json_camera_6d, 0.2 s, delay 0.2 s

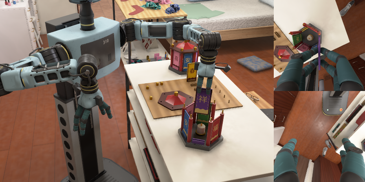R -158 110 1116, 1 86 52, 68 -39 63, 112, tips 19 -66 131, 19 66 131, -19 66 131, -19 -66 131. L 281 -4 1294, 1 85 52, -30 50 -81, 0, tips 19 7 130, 19 -8 131, -19 -7 131, -19 8 130. Base. Camera 979, -1 -86 -51
{"right": {"position": [-0.158, 0.110, 1.116], "rotation": [-0.737, -0.340, 0.584, 0.675, -0.388, 0.627], "gripper": 0.112, "thumb": [0.019, -0.066, 0.131], "index": [0.019, 0.066, 0.131], "middle": [-0.019, 0.066, 0.131], "ring": [-0.019, -0.066, 0.131]}, "left": {"position": [0.281, -0.004, 1.294], "rotation": [0.954, 0.151, -0.259, -0.299, 0.501, -0.812], "gripper": 0.000, "thumb": [0.019, 0.007, 0.130], "index": [0.019, -0.008, 0.131], "middle": [-0.019, -0.007, 0.131], "ring": [-0.019, 0.008, 0.130]}, "base": [0.000, 0.000, 0.000]}

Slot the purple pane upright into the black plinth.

{"right": {"position": [-0.157, 0.109, 1.117], "rotation": [-0.738, -0.339, 0.584, 0.675, -0.388, 0.628], "gripper": 0.112, "thumb": [0.019, -0.066, 0.131], "index": [0.019, 0.066, 0.131], "middle": [-0.019, 0.066, 0.131], "ring": [-0.019, -0.066, 0.131]}, "left": {"position": [0.282, 0.016, 1.305], "rotation": [0.954, 0.146, -0.260, -0.298, 0.495, -0.816], "gripper": 0.000, "thumb": [0.019, -0.007, 0.124], "index": [0.019, 0.013, 0.120], "middle": [-0.019, 0.014, 0.119], "ring": [-0.019, -0.012, 0.120]}, "base": [0.000, 0.000, 0.000]}
